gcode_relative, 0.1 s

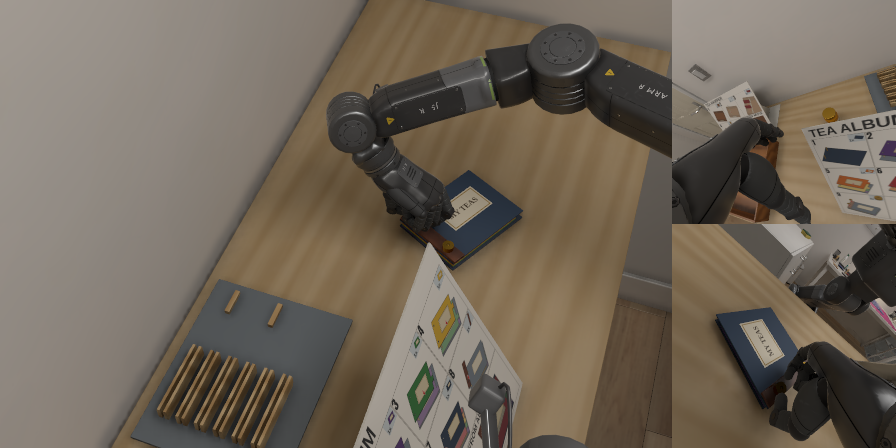R 435 -462 30, 1 1 -100, -89 46 -1, 10, tips 18 29 106, 18 65 108, 7 43 71, -10 40 62, -21 39 56. L 588 171 318, 0 0 -100, -100 0 0, 96, tips 15 12 123, 21 -106 124, 4 -106 125, -13 -107 122, -28 -104 102. Base. Camera 649 405 1116, -6 -63 -78, -99 13 -2

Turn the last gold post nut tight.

T1 G91 G1 X-0.6 Y0.1 Z-0.2 A-0.1 B0.0 C11.5 S10.4
T1 M100 (ring) 0.0 -0.6 1.6
T1 M100 (little) -0.4 -0.6 1.1
